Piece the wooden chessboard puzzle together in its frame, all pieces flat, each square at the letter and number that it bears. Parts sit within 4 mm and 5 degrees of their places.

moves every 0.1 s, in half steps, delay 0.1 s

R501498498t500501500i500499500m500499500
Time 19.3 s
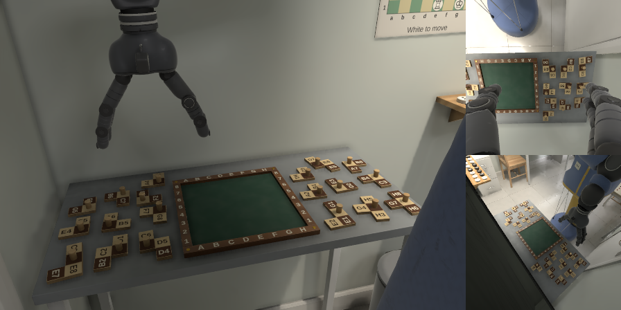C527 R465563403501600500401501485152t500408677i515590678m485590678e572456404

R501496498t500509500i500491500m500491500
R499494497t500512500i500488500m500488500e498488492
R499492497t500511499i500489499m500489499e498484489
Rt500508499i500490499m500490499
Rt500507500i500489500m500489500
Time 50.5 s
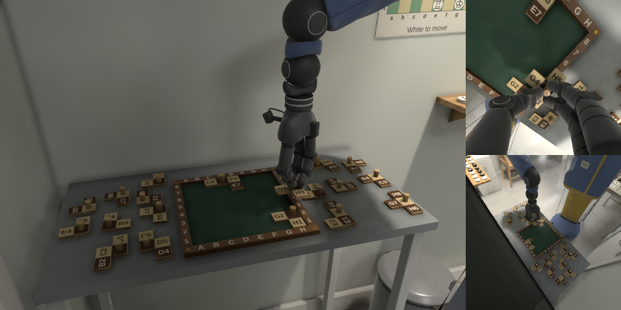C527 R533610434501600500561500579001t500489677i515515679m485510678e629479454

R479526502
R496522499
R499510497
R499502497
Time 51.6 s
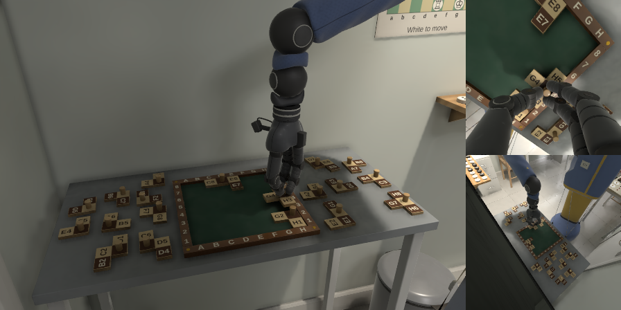C527 R530615435500600500561500579001t500489677i515515679m485510678e626482455

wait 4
R498498496
R497498493
R497500493
R498504496
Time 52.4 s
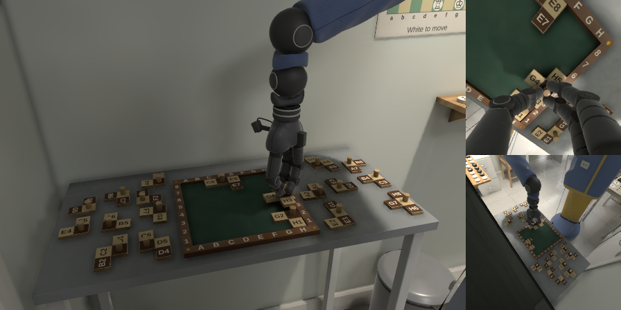C527 R530615434500600500561500579001t500489677i515515679m485510678e626482455

R499508497
R499510497
R502508497
R503506495
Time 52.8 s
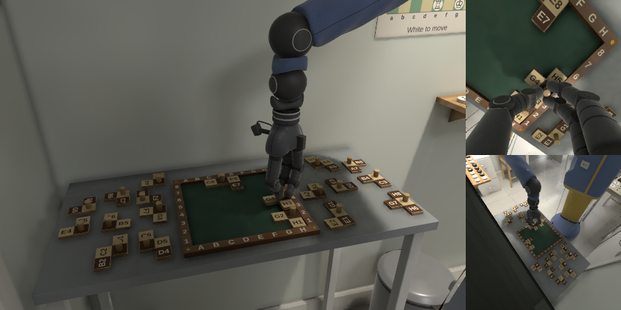C527 R530617434500600500561500579001t500489677i515515679m485510678e625484456

R503504495
hold
hold
R499498497
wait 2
Rt500502499i500498499
Rt500500499m500500499
Rt500496500i500500499m500504500
Rt500494500i500502499m500507500
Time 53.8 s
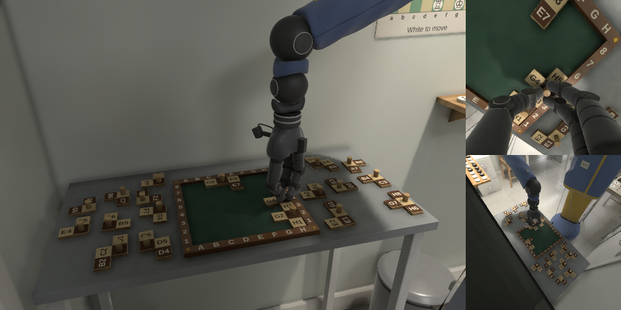C527 R531618434500600500561500579001t500488677i515515678m485510678e625485456

Rt500494500i500502500m500507501
Ri500502500m500506500
Rm500502500
hold
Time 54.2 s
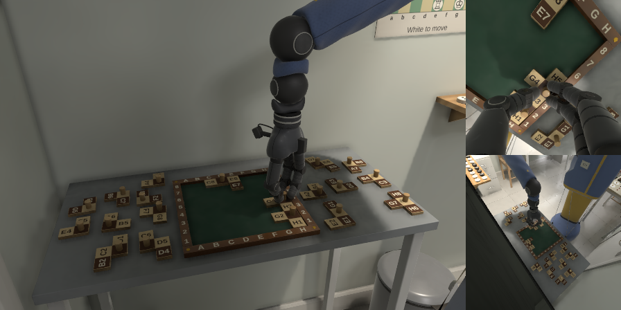C527 R531618434500600500561500579012t500482677i515517678m485517678e625485456

hold
R499486497t500496500i500504500m500504500
R502474497t500492500i500508500m500507500e508484496
R510464500500502500500t500493500i500507500m500507500
R524460504
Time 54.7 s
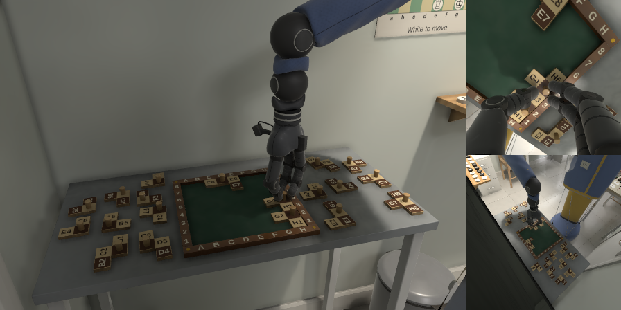C527 R531615434500600500561500579023t500476677i515522678m485521678e627482455

R554468517500502500500
R586482527500504500500
R599498532e607510482
R590506528501504498500
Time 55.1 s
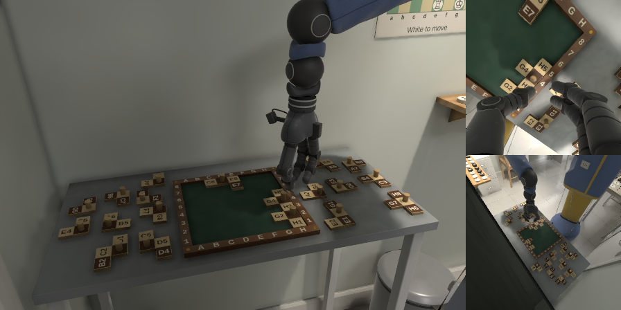C527 R544610438499600500563500578028t500474677i515524678m485524678e645481452

R558510518
R526510508
R504506501
R499502497
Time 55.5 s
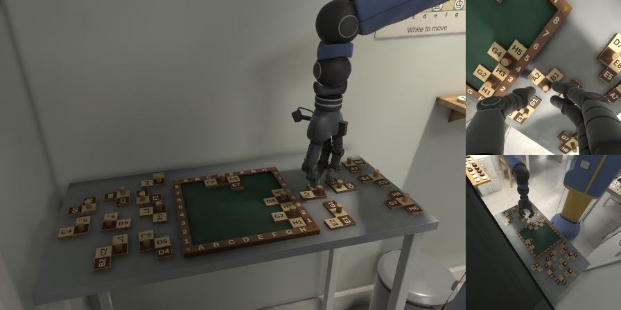C527 R555613442500600500564500577028t500474677i515524678m485525678e653483451

hold
hold
hold
hold
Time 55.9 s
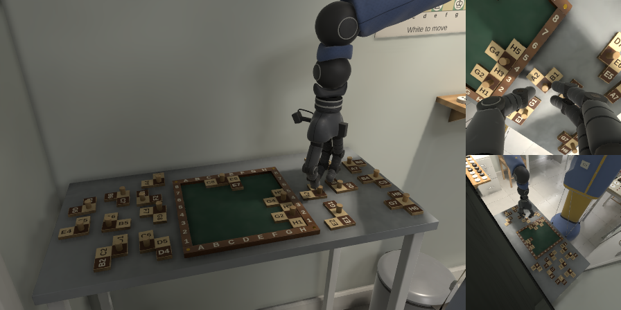C527 R555613442500600500564500577028t500474677i515524678m485525678e653483451

hold
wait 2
R498496496
hold
hold
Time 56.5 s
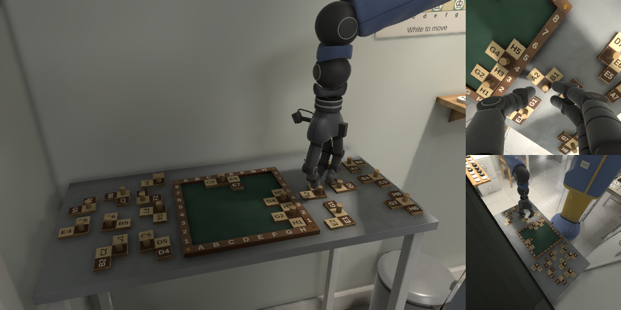C527 R555613442500600500564500577028t500474677i515524678m485525678e652483451

R499498497
hold
R499502497t500505500i500495500m500495500
R499510497
R499518497t500505500i500495500m500495500
R498524499t500505500i500495500m500495500
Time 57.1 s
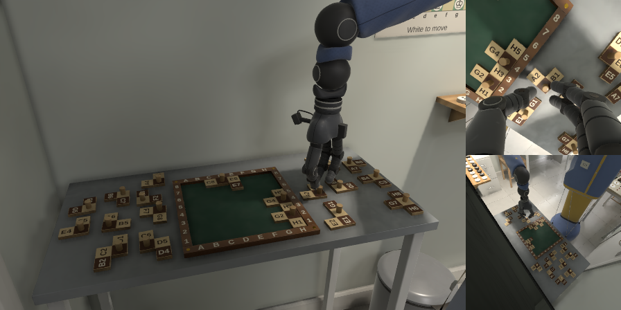C527 R555615442500600500564500577020t500478677i515521678m485521678e652484451

R498522499t500505500i500495500m500495500
R499514497t500505500i500495500m500495500
R501508496t500505500i500495500m500495500
Rt500505500i500495500m500495500
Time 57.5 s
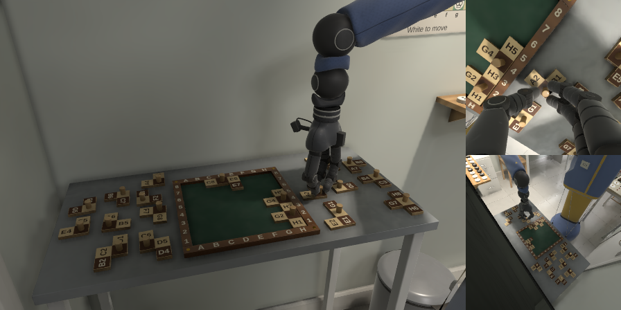C527 R554619442500600500564500577010t500483676i515516678m485516678e651487452

Rt500505500i500495500m500495500
Rt500499500i500495500m500495500
Rt500501500i500499500m500497500
Rt500503499i500498499m500498499
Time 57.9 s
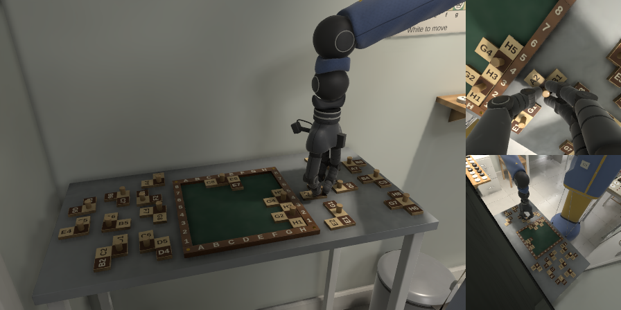C527 R555619442500600500564500577003t500486677i515511679m485511679e651487452

hold
Rt500505499i500498499m500498499
hold
R499490497
R499480497
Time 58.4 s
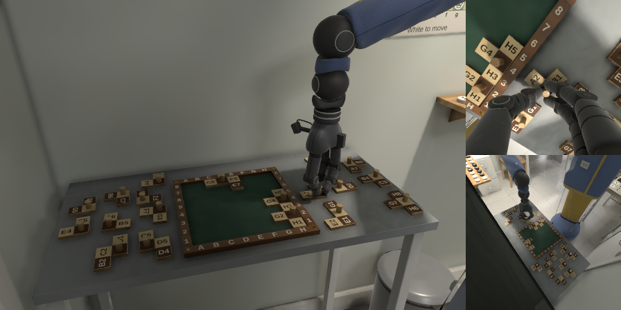C527 R555619442500600500564500577001t500488677i515512679m485511679e651487452

R498466496500502500500e506482495
R495452494500504500500e503472492
R474450485500516500500
R447460468498532499500
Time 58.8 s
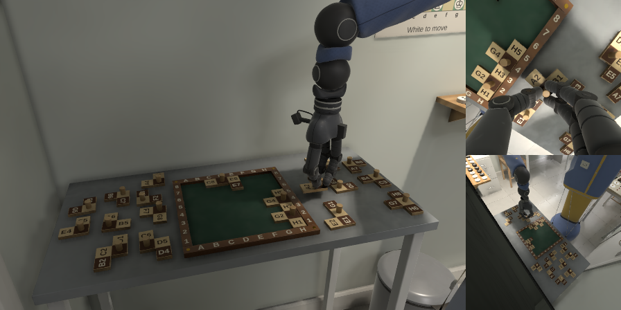C527 R553611440500600500568500573001t500488677i515512679m485511679e651482451

R416476452498548499500
R393490441500560500500e384494520
R384496432500566500500e369498517
R379496429499570502500e368502511
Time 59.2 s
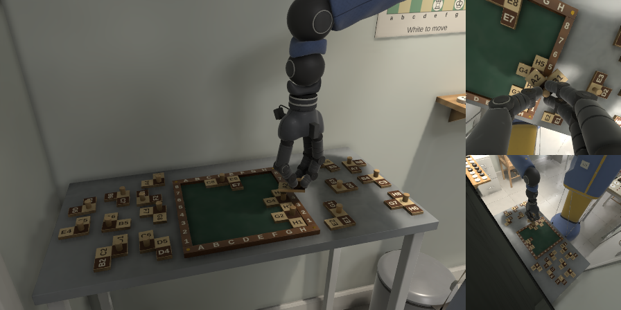C527 R536608431500600500589499546001t500488677i515512679m485511679e635480454

R381496430499570502500
R382498428499572502500
R382498431499572502500
R382498431499570502500e373518488
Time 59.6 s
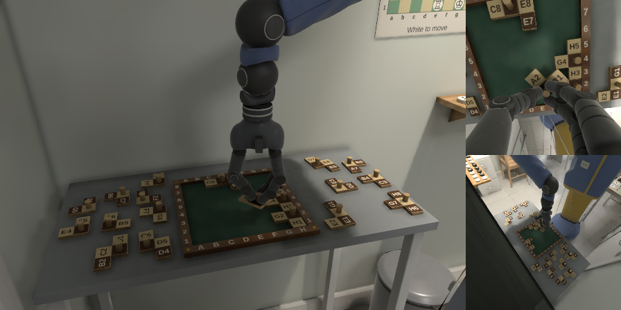C527 R508608415500600500600500490001t500488677i515512679m485511679e599482454

R384498432499568502500e377514481
R390500434499566502500
R411508446500554500500
R440520464500536500500
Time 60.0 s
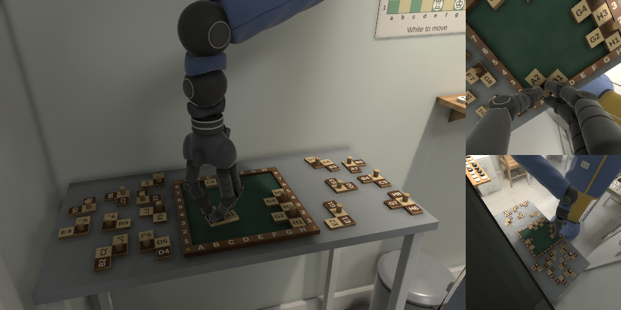C527 R487609403501600500587499451001t500488677i515512679m485511679e579484451

R468528480501520503500
R488526492501508503500
R499516497
hold
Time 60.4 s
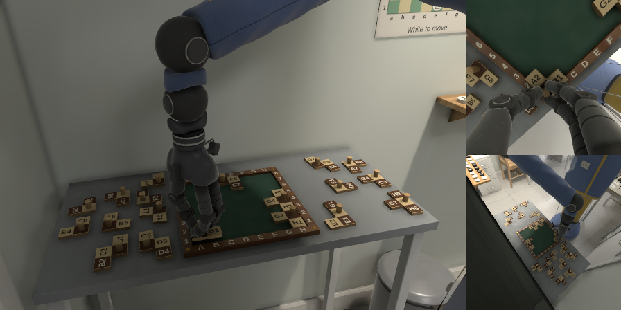C527 R481615400500600500580500440001t500488677i515512679m485511679e569490449

hold
hold
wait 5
R501498498
hold
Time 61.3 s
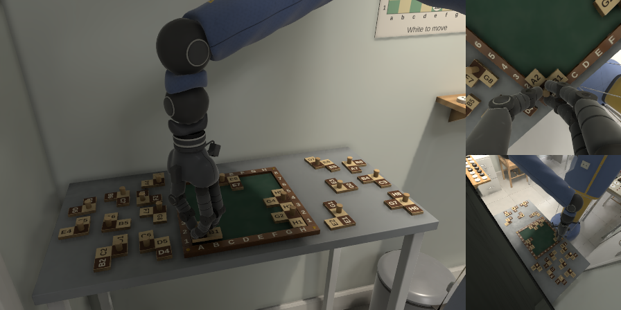C527 R481615400500600500580500440001t500488677i515512679m485511679e569490449

hold
hold
R500500500500496500500
R501500503500494500500
hold
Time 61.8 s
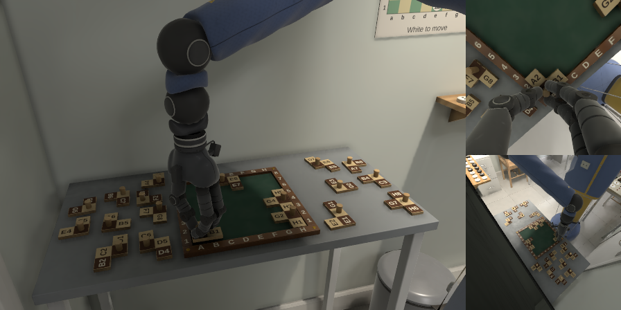C527 R482615400500600500581500441001t500488677i515512679m485511679e570490449

hold
R499500497
R499504497
R499510497
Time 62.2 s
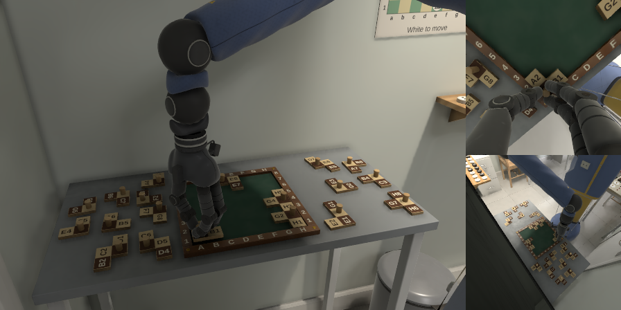C527 R482615401500600500582500442001t500488677i515512679m485511679e570490449

R499512497
R499510494
R499506494
R499502494
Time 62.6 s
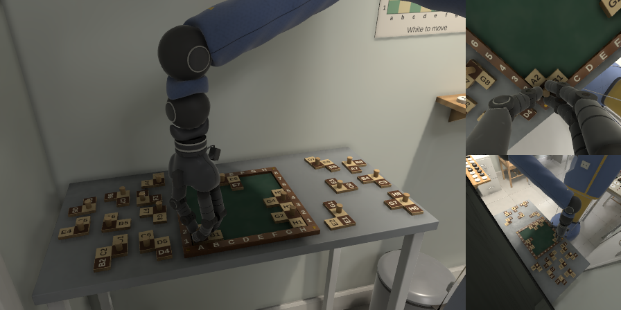C527 R482618400500600500582500442001t500488677i515512679m485511679e569492449

R499500494
R498500496
hold
hold
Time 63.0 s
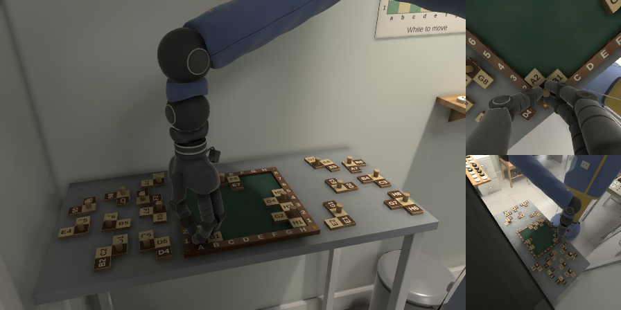C527 R481618400500600500582500442001t500488677i515512679m485511679e569493449

hold
Rt500502499m500498499
Rt500498499i500501499m500501499
Rt500495499i500504499m500504499
Rt500494500i500505500m500505500
Ri500505500m500505500
hold
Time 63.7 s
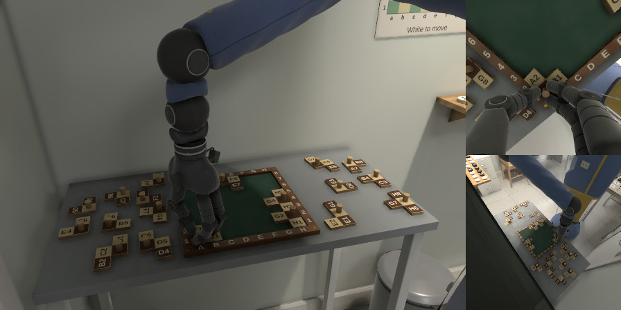C527 R481619400500600500582500442011t500483677i515516678m485516678e569493449

Rt500499500i500501500m500501500
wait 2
R499486497t500492500i500507500m500508500
R499474497e504480498
R495464497500494500500
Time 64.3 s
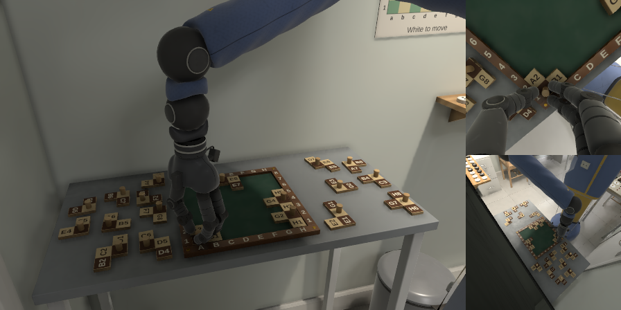C527 R481616400500600500582500442023t500476677i515522678m485522678e569491449

R487460494500484500500
R467468492500460500500
R446480490501436498500
R430492486501416498500
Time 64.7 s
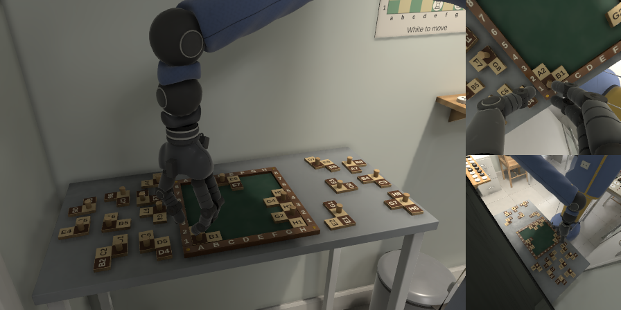C527 R475610399500600500594500466028t500474677i515524678m485525678e564485446

R421496484502406501500e428476463
R418498485502402501500e426476459
R418496485502402501500e429474456
R418498485502402501500e428480453
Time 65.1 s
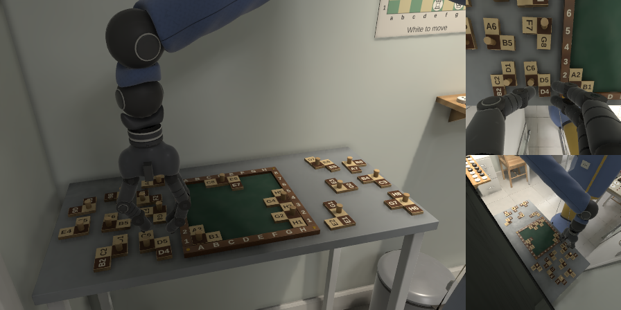C527 R461610396501600500597499525028t500474677i515524678m485525678e552481439

R418496485501402503500e430476450
R427500486501410503500
R437506489501424503500
R458510491501450503500
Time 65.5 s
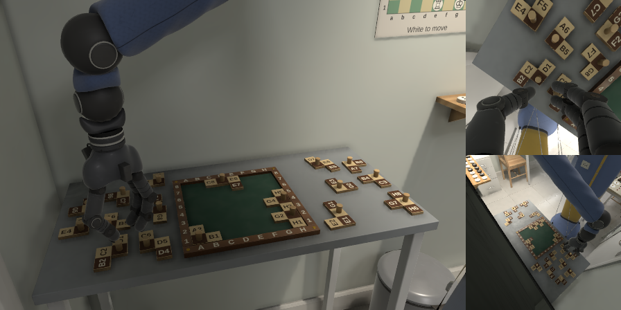C527 R443611394501600500555500584028t500474677i515524678m485525678e535475426

R479512495502474501500
R494508498
hold
R501500498499500502500
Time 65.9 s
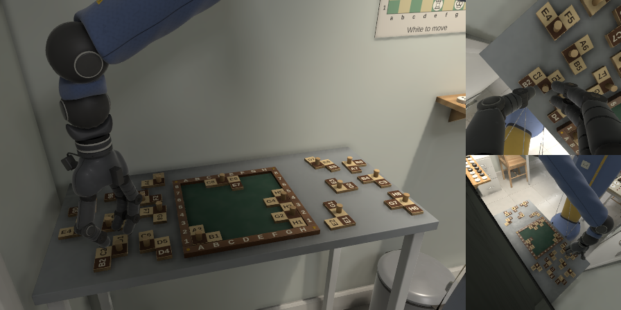C527 R440613393500600500545500589028t500474677i515524678m485525678e532475424

hold
R499498497500500500500
hold
Rt500502500i500499500m500498500
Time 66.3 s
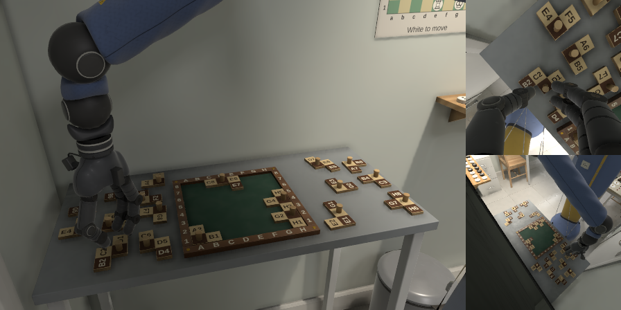C527 R440613393500600500545500590028t500474677i515524678m485525678e532476424

R502504497t500505500i500495500m500495500
R502512497t500505500
R501520498t500505500i500495500m500495500
R500524500t500505500i500495500m500495500
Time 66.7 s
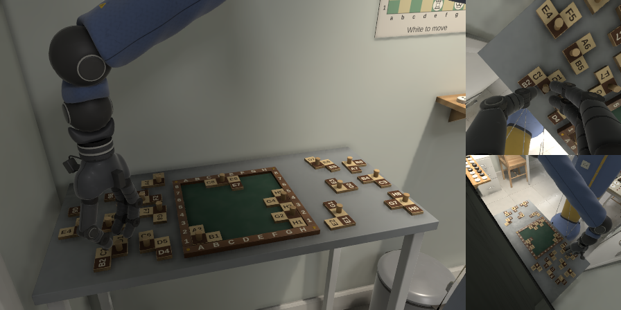C527 R441616393500600500545500589018t500479677i515520678m485520678e532477425

R501524498t500505500i500495500m500495500
R501518496t500505500i500495500m500495500
R499508497t500505500i500495500m500495500
Rt500505500i500495500m500495500
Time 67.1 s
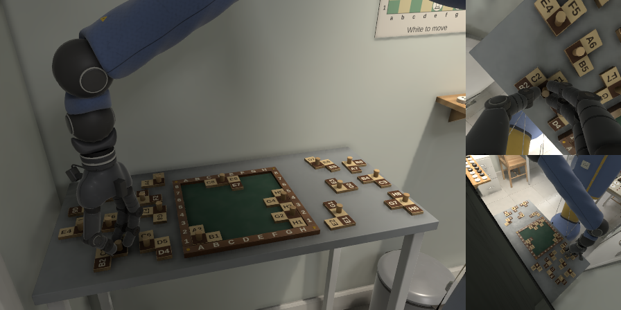C527 R441620393500600500545500589007t500485677i515514678m485514678e531480425

Rt500505500i500495500m500495500
Rt500500499i500495500m500499500
Rt500502499i500499499m500498499
Rt500503499i500499499
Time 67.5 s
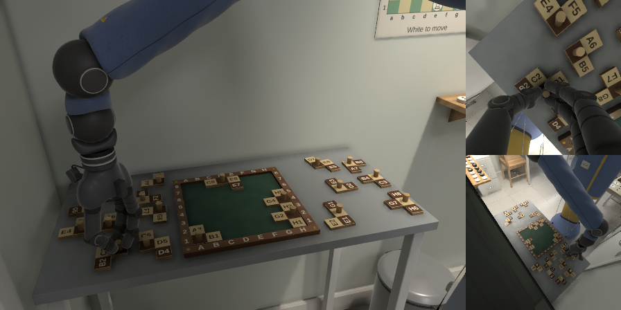C527 R441620393500600500545500589003t500486677i515510679m485512678e531480425

Rt500504499m500498499
hold
Ri500498499
R499490497
R499478497
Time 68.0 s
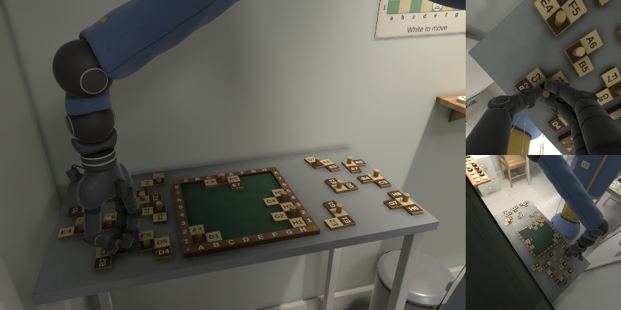C527 R441620393500600500545500589002t500487677i515511678m485512678e531480425

R504460498500502500500
R508450498500506500500
R532452503500526500500
R564462510500552500500
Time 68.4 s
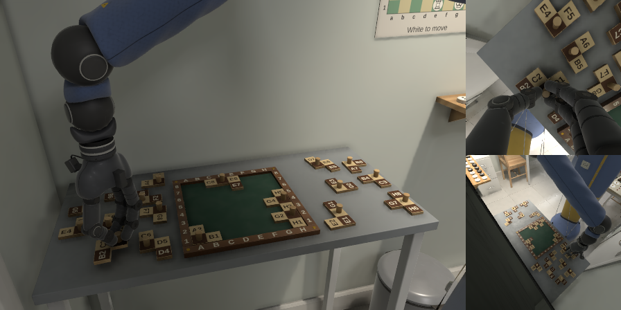C527 R441613393500600500546500589002t500487677i515511678m485512678e533476425

R595480517500574500500e581508556
R613492519498588499500e593518562
R620498520498596499500e602524563
R622498521498598499500e606526558
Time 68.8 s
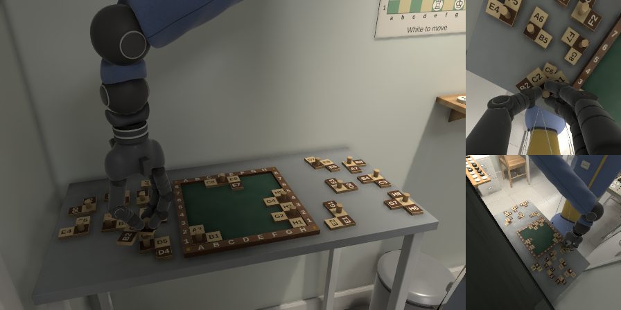C527 R459608397499600500582501557002t500487677i515511678m485512678e550475436

R623500519499600497500e609524553
R623500519498600496500e612524548
R614504518497592498500e606524539
R585518515499568497500e574530529
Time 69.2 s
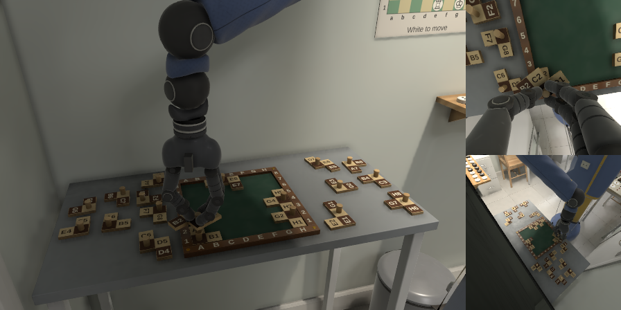C527 R485608401499600500599501488002t500487677i515511678m485512678e573480448

R551528506499542497500e541532518
R519528501499518497500
R504522498
R499510497501500498500
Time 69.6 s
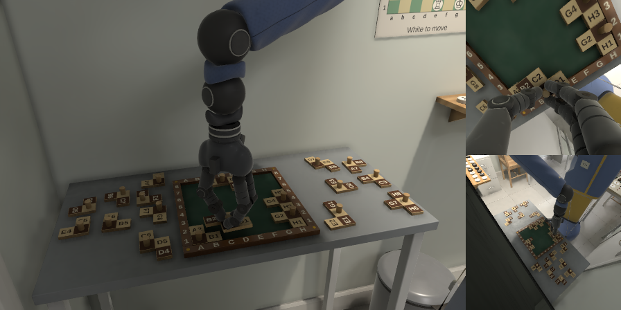C527 R497614404500600500589500455002t500487677i515511678m485512678e584486452

hold
hold
hold
hold
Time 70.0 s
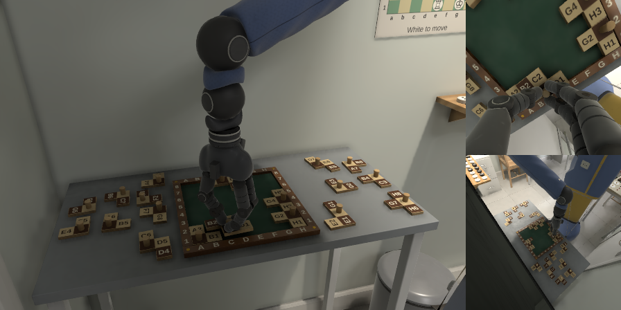C527 R497615404500600500589500455002t500487677i515511678m485512678e583486452

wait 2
R498500496503502502500
R495502497507504505500
R498502496505504503500
hold
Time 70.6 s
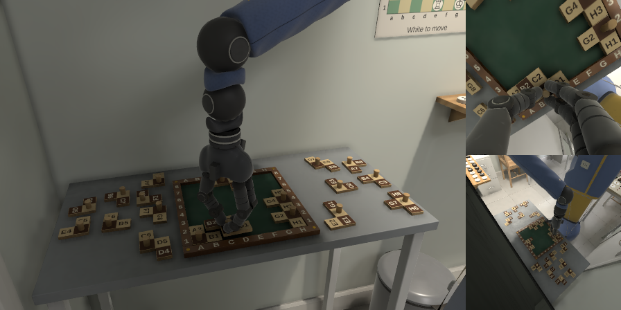C527 R497615404498600503589503454002t500487677i515511678m485512678e583486452

R499500497
R499504497
R499508497
R499510497
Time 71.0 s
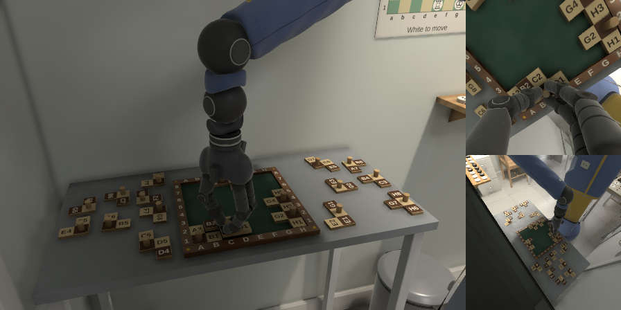C527 R497616404498600503588503453002t500487677i515511678m485512678e583487452

R498508496
R499506494
R499504494
R499502494
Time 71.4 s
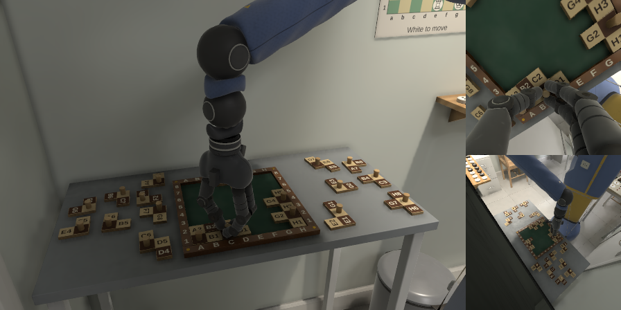C527 R497618403498600503588503453002t500487677i515511678m485512678e582489452

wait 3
Rt500502499i500499500
Rt500499500i500502500m500501500
Rt500496500i500505500m500504500
Rt500495500i500505500m500504500
Rt500495500i500505500m500504500
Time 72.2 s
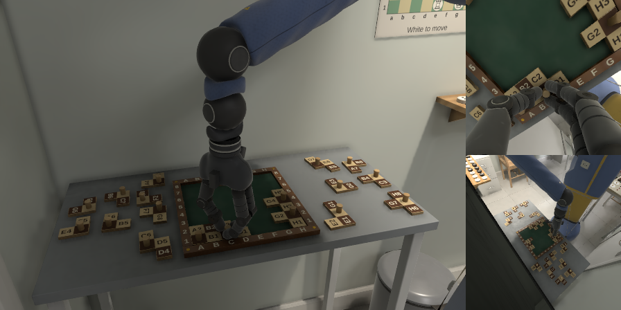C527 R497618403498600503588503453006t500485677i515514678m485514678e582489452

Rt500497500
Rt500499500i500501500m500501500
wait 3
R499488497t500493500i500507500m500508500
R499476497
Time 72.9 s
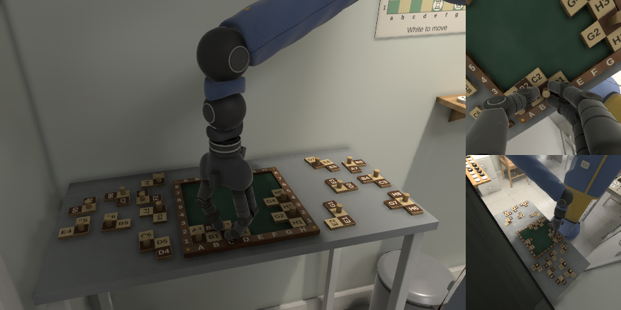C527 R497619403498600503588503453013t500481677i515517678m485517678e582489452

R496462502500496500500t500494500
R489458512500490500500i500503500
R468466536501474498500e497474493
R448480561502458497500e484476491
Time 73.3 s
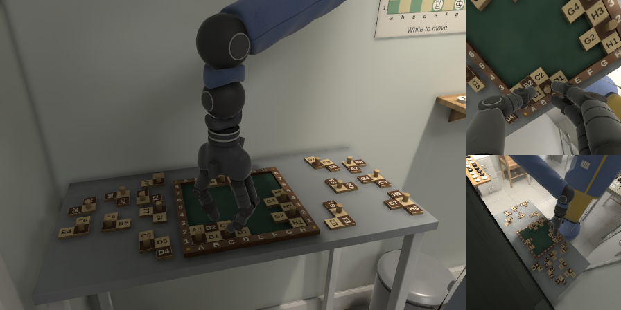C527 R495611405498600503591503458027t500475677i515524678m485525678e583483452

R430492581501444496500e469484488
R422494592502434497500e459490486
R419496597502430497500e451490483
R419496597504430498500e444488479
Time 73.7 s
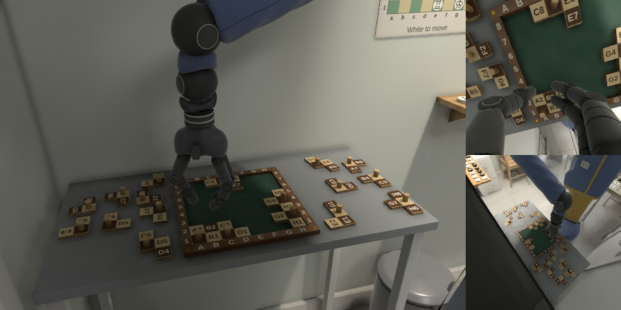C527 R480610423500600502600500499028t500474677i515524678m485525678e574480448

R419498597504432498500e439488475
R417498596506430499500e432494472
R419496597506430499500e429494468
R421498594506432502500e426498466
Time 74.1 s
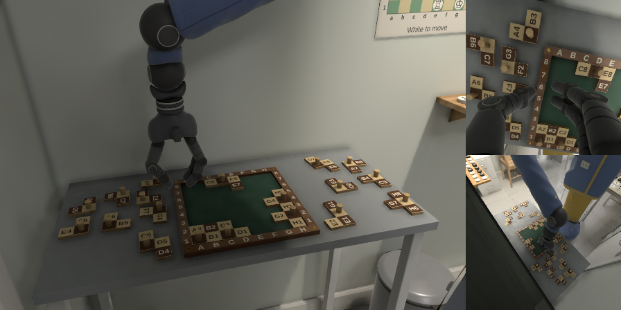C527 R463610443501600503588498547028t500474677i515524678m485525678e560477442

R431502583506442502500
R446506565506454502500
R467510538504470501500
R486510517504486501500
